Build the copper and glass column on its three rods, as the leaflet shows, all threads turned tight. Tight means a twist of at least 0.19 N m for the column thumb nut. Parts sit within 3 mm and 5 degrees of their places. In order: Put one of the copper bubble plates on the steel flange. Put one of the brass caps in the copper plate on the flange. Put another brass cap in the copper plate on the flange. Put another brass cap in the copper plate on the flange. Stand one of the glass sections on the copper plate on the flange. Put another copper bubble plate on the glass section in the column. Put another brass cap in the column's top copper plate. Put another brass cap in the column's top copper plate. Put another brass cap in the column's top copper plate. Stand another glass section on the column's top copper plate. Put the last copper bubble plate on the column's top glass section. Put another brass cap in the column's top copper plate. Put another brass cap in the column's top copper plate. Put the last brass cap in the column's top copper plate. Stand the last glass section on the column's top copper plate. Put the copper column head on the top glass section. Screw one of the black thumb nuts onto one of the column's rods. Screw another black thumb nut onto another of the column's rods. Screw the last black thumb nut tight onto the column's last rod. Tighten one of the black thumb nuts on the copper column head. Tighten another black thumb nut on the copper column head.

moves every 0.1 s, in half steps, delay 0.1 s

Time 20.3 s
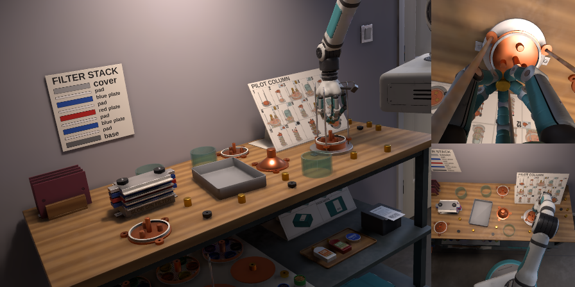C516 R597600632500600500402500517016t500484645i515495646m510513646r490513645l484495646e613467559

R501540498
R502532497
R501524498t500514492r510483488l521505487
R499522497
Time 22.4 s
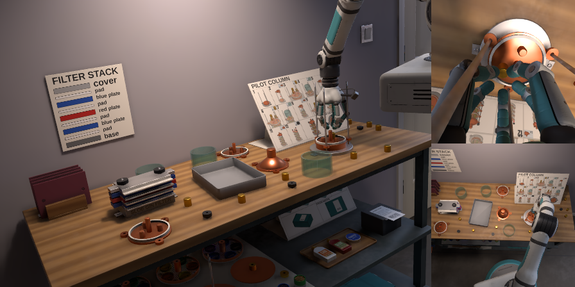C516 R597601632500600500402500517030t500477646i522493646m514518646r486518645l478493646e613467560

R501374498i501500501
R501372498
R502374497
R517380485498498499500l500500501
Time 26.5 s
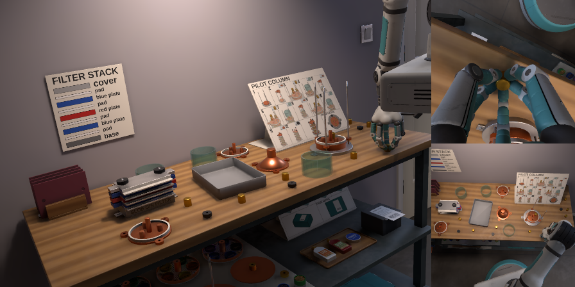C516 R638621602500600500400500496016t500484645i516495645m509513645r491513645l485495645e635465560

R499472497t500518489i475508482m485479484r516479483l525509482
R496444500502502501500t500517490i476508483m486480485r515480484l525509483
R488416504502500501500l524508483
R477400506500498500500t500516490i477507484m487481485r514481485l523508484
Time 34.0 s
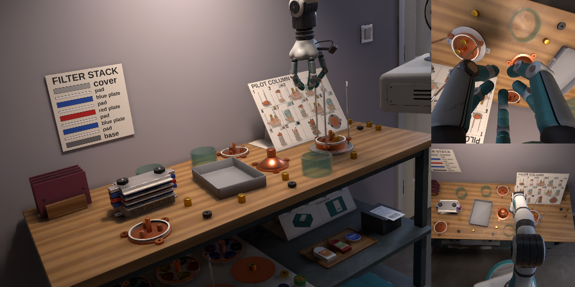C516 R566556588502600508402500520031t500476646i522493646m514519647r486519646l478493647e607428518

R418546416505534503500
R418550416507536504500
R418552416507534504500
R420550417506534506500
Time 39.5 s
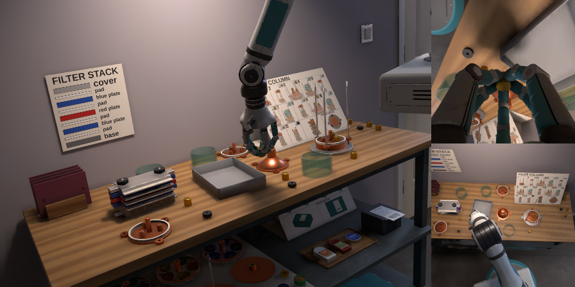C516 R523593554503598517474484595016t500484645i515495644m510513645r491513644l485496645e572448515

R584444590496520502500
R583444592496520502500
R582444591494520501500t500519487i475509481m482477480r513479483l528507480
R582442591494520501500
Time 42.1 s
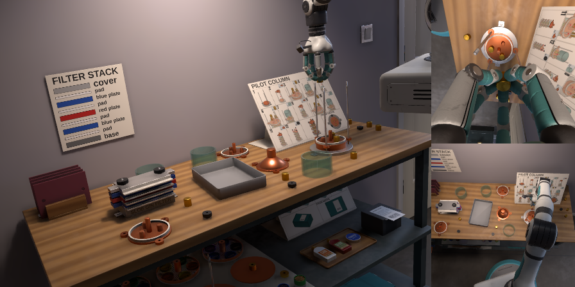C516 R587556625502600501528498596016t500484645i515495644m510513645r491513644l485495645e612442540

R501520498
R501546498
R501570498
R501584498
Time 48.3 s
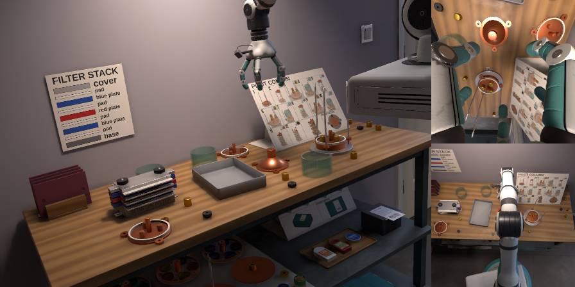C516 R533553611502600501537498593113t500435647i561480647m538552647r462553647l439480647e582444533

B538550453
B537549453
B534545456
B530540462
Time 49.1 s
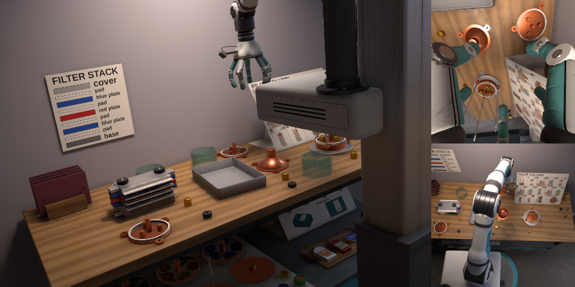C516 R524553625503600501556498583113t500435647i561480647m538552647r462553647l439480647e554443538

hold
hold
hold
hold
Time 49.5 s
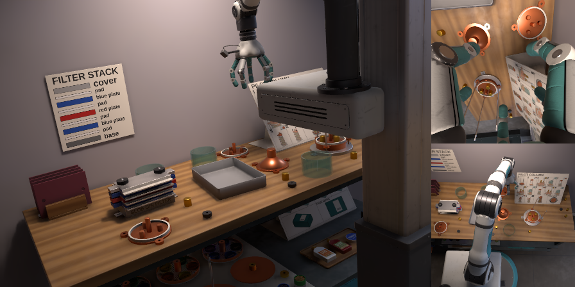C516 R526552625502600501557498582113t500435647i561480647m538552647r462553647l439480647e554443539

hold
hold
hold
R485512497
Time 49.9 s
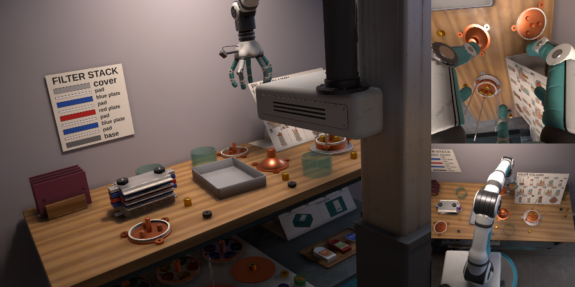C516 R525552625503600501557498582113t500435647i561480647m538552647r462553647l439480647e553444539

R463530495
R439550494
R423562493499500502500
R416572491
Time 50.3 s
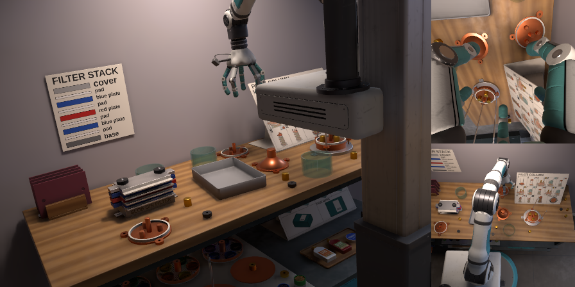C516 R515561625503600500557498582113t500435647i561480647m538552647r462553647l439480647e549448541

R411574490501500503500
R409574489
R410574492
R410576492501500503500
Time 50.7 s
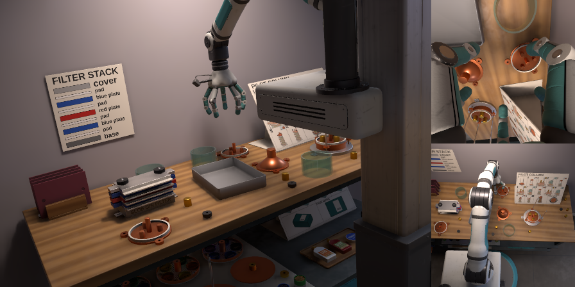C516 R496577623502600500557499582113t500435647i561480647m538552647r462553647l439480647e538460546

R411574490
R418570490
R429564492501500503500
R456554495
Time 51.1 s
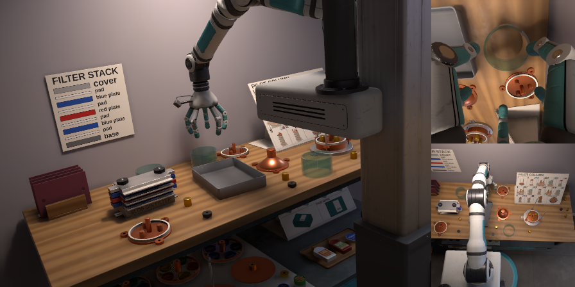C516 R477593621501600500557499582113t500435647i561480647m538552647r462553647l439480647e527477548

R481540497
R497520501
hold
hold
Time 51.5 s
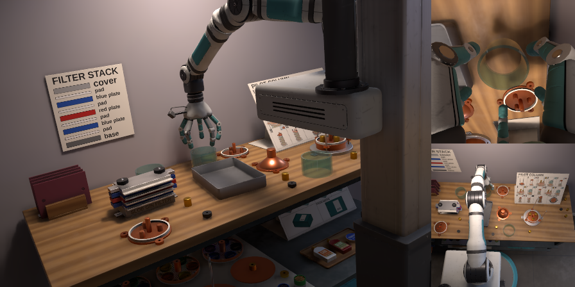C516 R472601621500600500557500582113t500435647i561480647m538552647r462553647l439480647e523487549

hold
hold
R503518499
R503538499
R502552497
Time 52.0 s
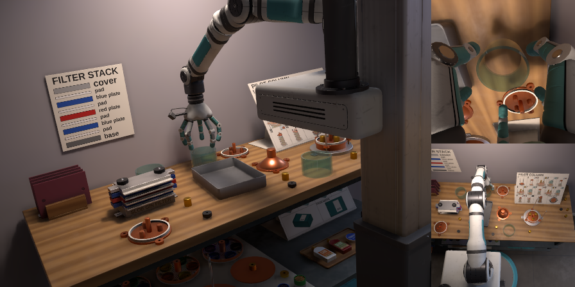C516 R472603621500600500557500582113t500435647i561480647m538552647r462553647l439480647e523488549

R501552498
R503546499
R503532499
R503516499
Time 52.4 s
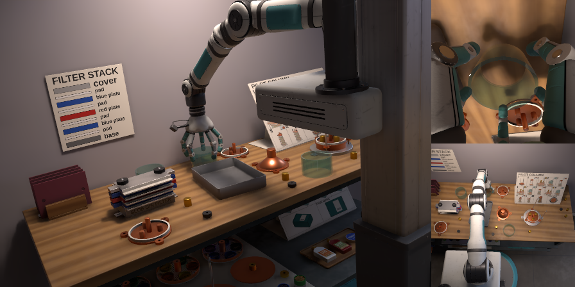C516 R472614621500600500557500582113t500435647i561480647m538552647r462553647l439480647e522497550

hold
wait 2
Rt500502500i498501500m499499500r501498500l502500500
Rt500505500i495502500m497496500r503496500l505502500
Rt500508500i492503500m495493500r505493500l508503500
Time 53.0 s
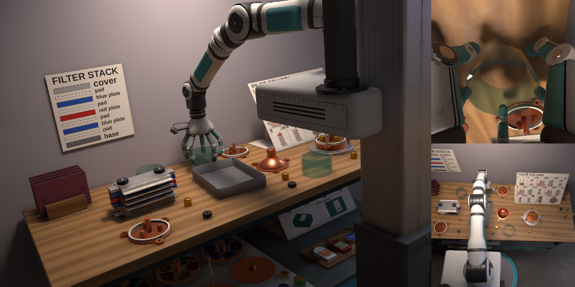C516 R472616621500600500557500582111t500436647i561480647m538552647r462552646l439480647e522499550

Rt500510500i490503500m494491500r506491500l510503500
Rt500504500i495501500m497496500r503496500l505501500
Rt500499500i495501500m497496500r501500500l501500500
Rt500512498i484505497m490486497r510486497l517505497
Rt500525495i468511491m480472491r521472491l534511491
Rt500534490i456515482m473463482r528462483l546515482
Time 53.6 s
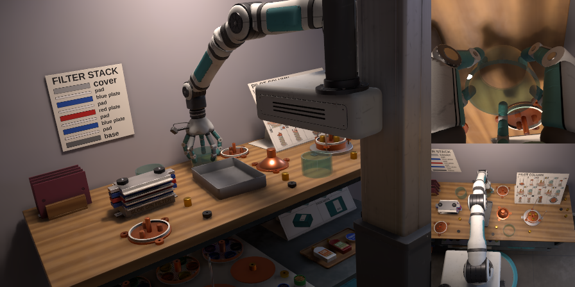C516 R472616621500600500557500582093t500445646i551483646m532544646r468545646l447483646e522499550

Rt500530491i460513485m475466485r525465485l542513485
Rt500526493i464512488m477470488r522469488l537511488
Rt500523495i469510491m480474491r519472491l533509491
Rt500520495i472509492m482476492r517475492l530508492
Rt500519496i474509493m483478493r516476493l528508493
Rt500518497i475509494m484479494r515478494l527507494
Rl526507494
R504494498
hold
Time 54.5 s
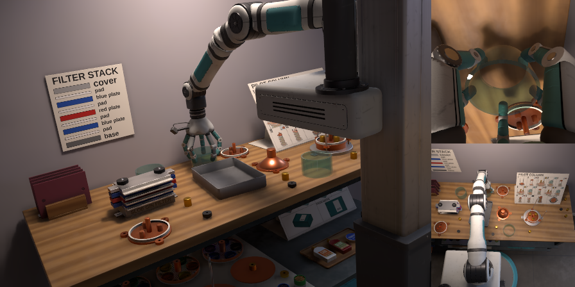C516 R472616621500600500557500582092t500445646i551483646m532543646r468544646l447483646e522499550

R503496499
Rt500519496l527508493
hold
R504482500
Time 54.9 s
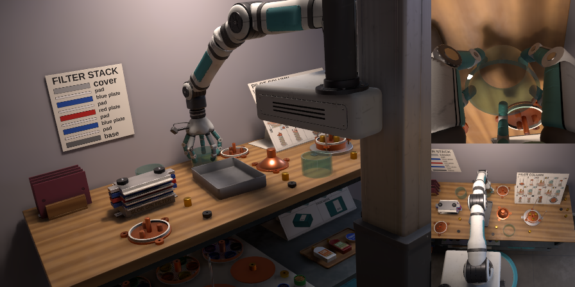C516 R472616621500600500557500582092t500445646i551483646m532543646r468544646l447483646e522498550

R506458499
R517434499
R536418500
R558416502
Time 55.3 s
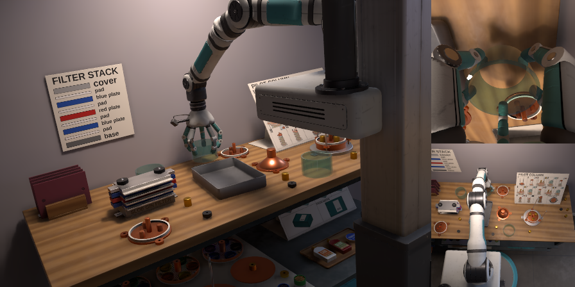C516 R474606621500600500557500582092t500445646i551483646m532543646r468544646l447483646e523491550

R574426503500502500500
R584436502
R587440502498502499500
R587440502498502499500
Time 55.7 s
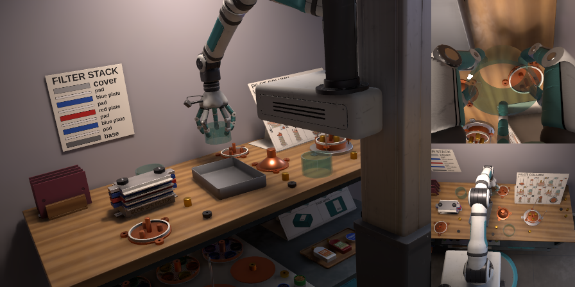C516 R490591622500600501558500582092t500445646i551483646m532543646r468544646l447483646e531472549

R586440503500502500500
R586440503500502500500
R587442502
R587442502498502499500
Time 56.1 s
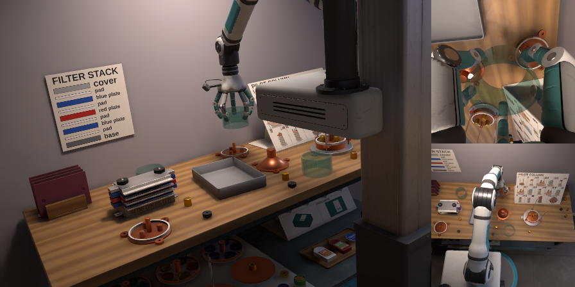C516 R508579622500600500559500581092t500445646i551483646m532543646r468544646l447483646e542458547

R587442502
R586442503500504500500
R586440503
R587440502m483479494l528507494
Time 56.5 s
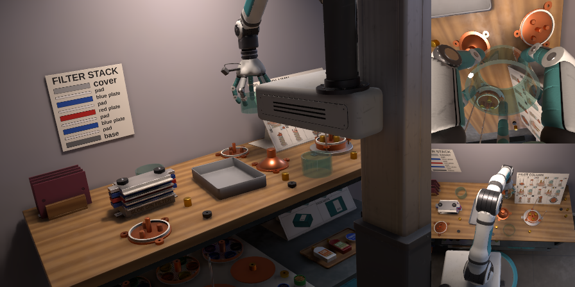C516 R527567623499600500560500580092t500445646i551483646m532543646r468544646l447483646e552448543

R587442502499502497500
R589444503
R590448501500502500500
R593454503500502500500
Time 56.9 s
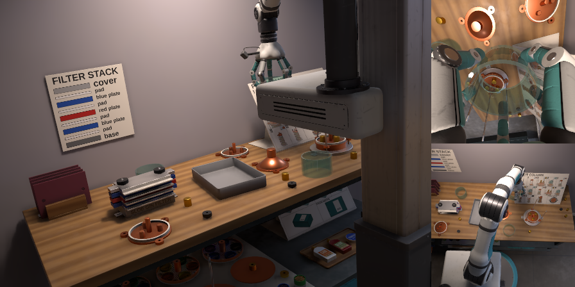C516 R545555624500600500561500579092t500445646i551483646m531543646r468544646l447483647e561441538

R596460503
R599470502498504499500
R599478502
R600486503501502498500
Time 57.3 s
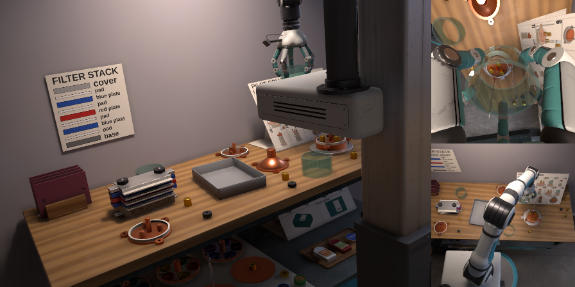C516 R566548625500600500563500578092t500445646i551484646m531543646r468544646l447483647e570437535

R603492503501502498500
R600502500
R593514500500504500500
R567536500
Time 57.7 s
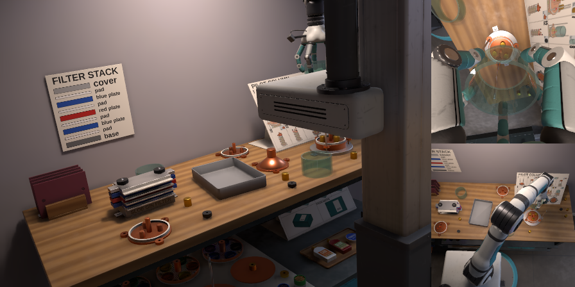C516 R588547626500600500564500577092t500445646i551484646m531543646r468544646l447483647e578437535

R531564501
R504584498
R498588496
R499584497
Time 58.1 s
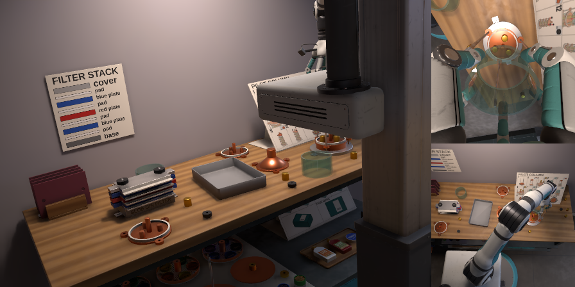C516 R594562626500600500565500576092t500445646i551484646m531543646r468544646l447483647e582443541

R499584497i474508494m484478494r516478494l528508493
R499584497
R499584497
R499584497
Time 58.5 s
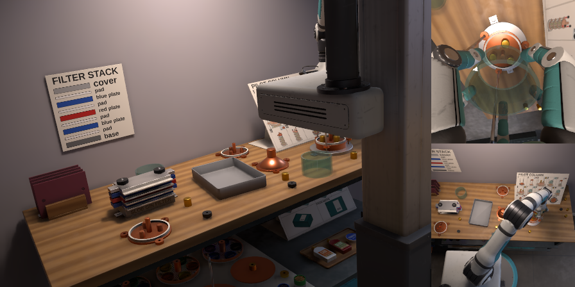C516 R594582626500600500565500576092t500445646i551483646m532543646r468544646l447483646e583452548

R499586497
R499576497
R499558497
R500534496
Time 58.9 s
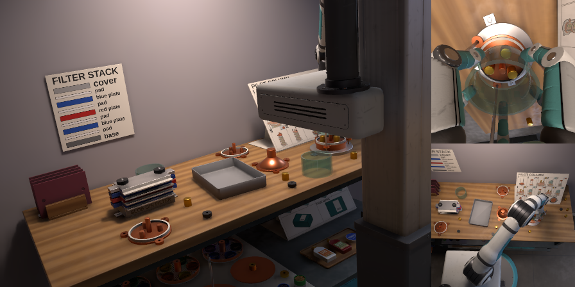C516 R594599626500600500565500576092t500445646i551483646m532543646r468544646l447483646e584462555

R499512497
R499500497
hold
hold
hold
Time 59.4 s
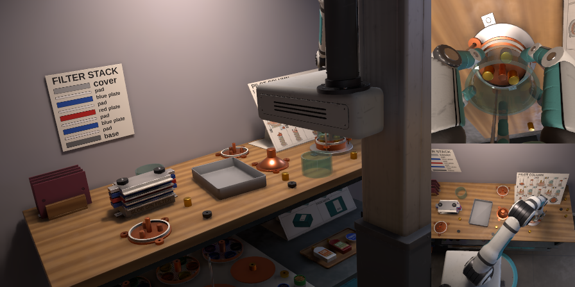C516 R594603626500600500565500576092t500445646i551483646m532543646r468544646l447483646e585466557

hold
R498496496
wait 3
R499502497
R499508497
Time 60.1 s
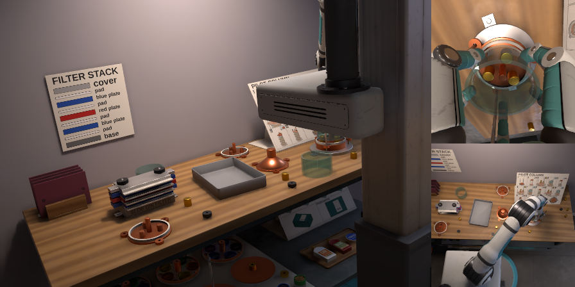C516 R594603626500600500565500576092t500445646i551483646m532543646r468544646l447483646e584465557

R499510497
R501508498
R501510498
R499510497
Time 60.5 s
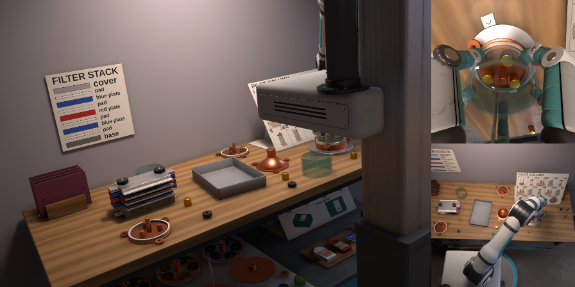C516 R594606626500600500565500576092t500445646i551483646m532543646r468544646l447483646e585467558

R499506497
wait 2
Rt500510499i487504498m492489498r508489498l515503498
R499500497t500499500i499500500m500500501r500500501l501500500
Ri501500500m500501500r500501500l499500500
hold
Rt500499500m500500499r500500499
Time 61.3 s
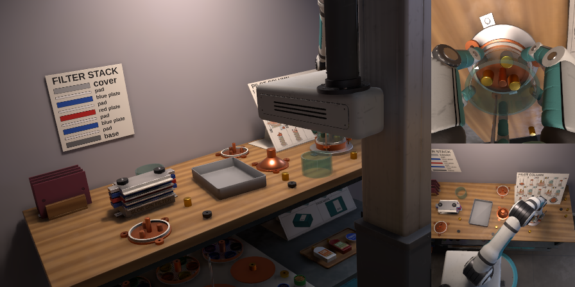C516 R594607626500600500565500576096t500443646i553483646m533545647r467546646l445483647e585468558

Ri501500500m501500500l499500500
Rt500495500i505498500m503504500r497503500l496498500
Rt500495500i508498500m504506500r496505500l494497500
R499498497i506498500m503505500r497504501l496498500
Rt500499500i502499500l499500500
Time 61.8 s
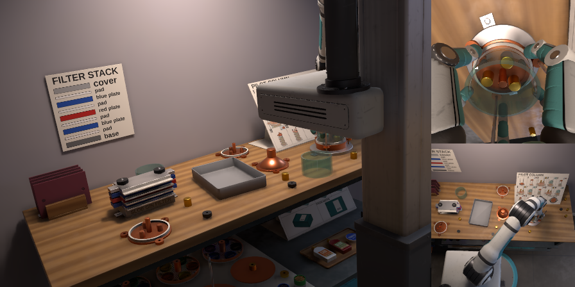C516 R594607626500600500565500576106t500438646i558481647m536549646r464549646l441481647e585468558

hold
hold
R499474497t500504500i497501500m498497500r502497500l503501500
R499444497t500507500i493503500m496494500r504494500l506502500
R501412498t500510500i491503500m494492500r506492500l509503500
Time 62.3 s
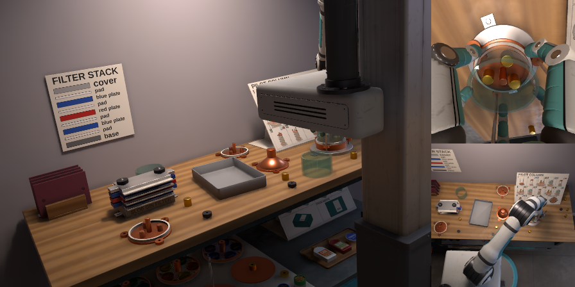C516 R594604626500600500565500576105t500440646i558481647m536549646r464549647l442481647e584467558

R501392498t500511500i489504500m493491500r507491500l511503500
R501380498t500511500i489504500m493490500r507491500l511504500
R499376497t500511500i489504500m493490500r507491500l511504500
R498374499t500511500i489504500m493491500r507491500l511504500
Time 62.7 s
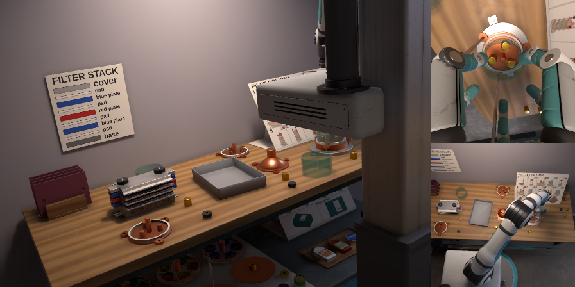C516 R594581626500600500565500576078t500454647i545485647m528538647r472539647l454485647e584454550

R496374500t500511500i489503500m493491500r507490500l511503500
R484378502500496500500t500511500i489503500m493491500r507490500l511503500
R465390506500492500500t500511500i489503500m493490500r507490500l511504500
R429426514497488501500t500511500i489504500m493490500r507491500l512504500
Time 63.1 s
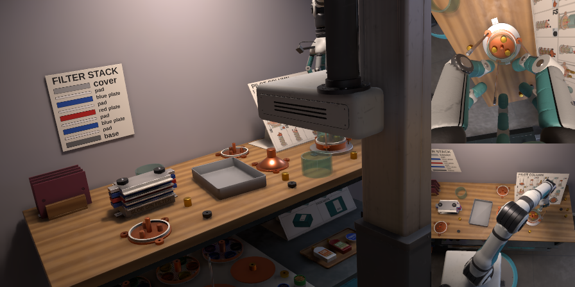C516 R592554626500600501563499577050t500468647i532489647m520527647r480527647l467489647e581441539

R395464522497482501500t500505500m496494500r504495500l510503500
R378490526500478500500t500505500i495502500m497496500r504495500l505502500
R378498526502478501500t500502499i496501498m498497498r503496498l504501498
R387498524500480500500t500510496i487504494m492489494r508488494l512504494
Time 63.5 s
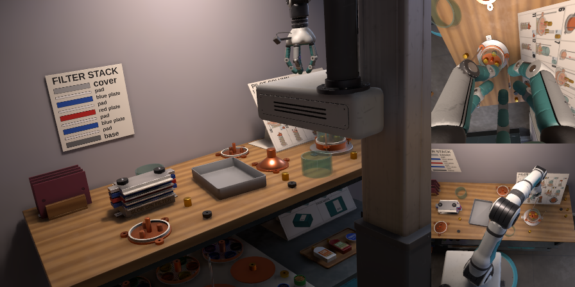C516 R569547631500600500552500585032t500477647i523493647m514520647r486520647l477493647e573440539

R398498522500482500500t500501499i498501499m499499499r501498499l502501499
R423498517502486501500t500505498i493502497m496494497r505493497l508502497
R449498510501490503500t500496502i505498503m503504503r497504503l495498503
R476498504t500500501i499500500m500499500r501499500l501500500
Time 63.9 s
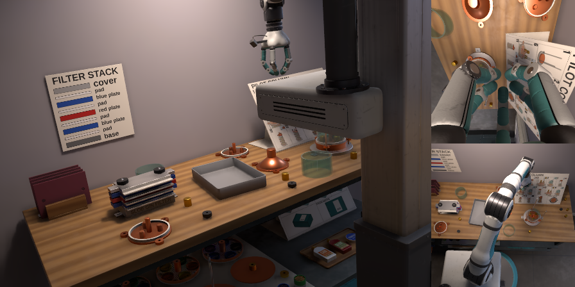C516 R549547636501600500541500591018t500482644i516495644m510514643r491513644l484495644e564445542

Rt500497502i504499503m503504503r497505502l495498503
R501498498t500498501i503499502
hold
hold
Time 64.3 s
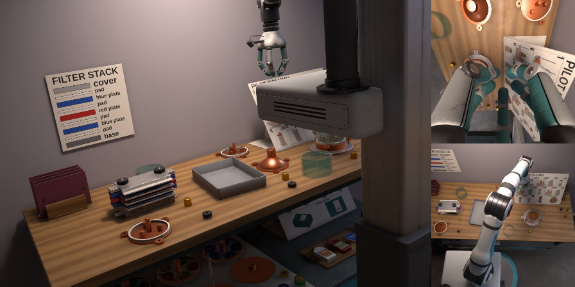C516 R547547636500600500540500592026t500479646i520493646m513517646r488517646l480493646e563446543

Rl499500500
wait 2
R504498498
hold
R501498498
hold
R501502498
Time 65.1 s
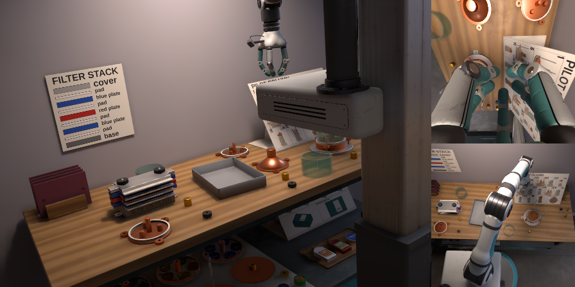C516 R547547636500600500540500591028t500478646i521493647m513518647r488518646l479493647e563446543

R501514498e499518502
R501530498e499534502
R501544498e499544502
R501548498e498546503
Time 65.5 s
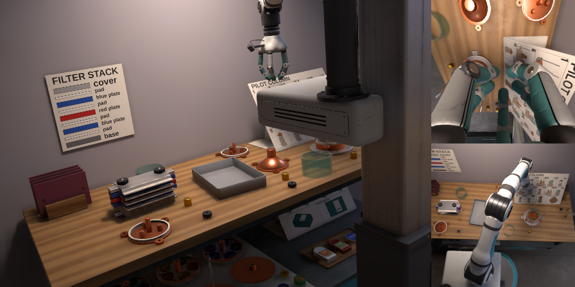C516 R547552636500600500540500591028t500478646i521493647m513518647r488518646l479493647e563449543

R502546497e498546503
R502542497e499544502
R501540498e499544502
R499540497e499544502
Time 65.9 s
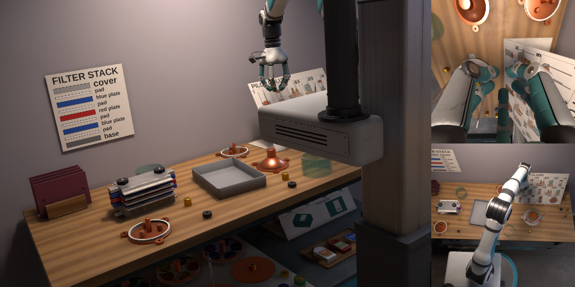C516 R548563636500600500540500591028t500478646i521493647m513518647r488518646l479493647e563459544

R499538497e497544501
R501532498e498542499
R501522498e499536497
hold
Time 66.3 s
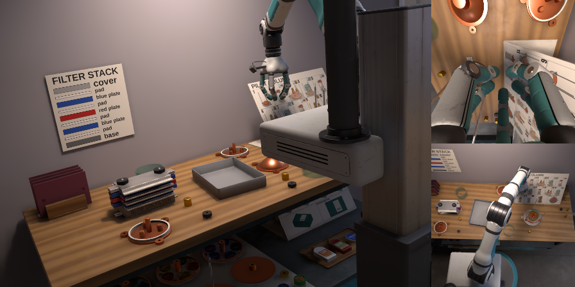C516 R547571636500600500540500591028t500478646i521493647m513518647r488518646l479493647e563468544

hold
hold
hold
hold
